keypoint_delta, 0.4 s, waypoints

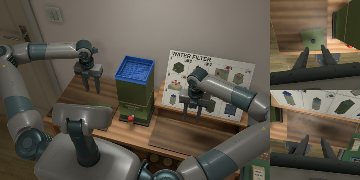R 225 999 762, 0 100 0, 96 0 -29, 46. L -257 964 933, 0 100 0, 98 0 -22, 48. Base. Camera 1175, -3 72 69, 100 4 0

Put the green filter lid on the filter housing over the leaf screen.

R500500500501501500501501500 L485633495500500501499500500 B500500500
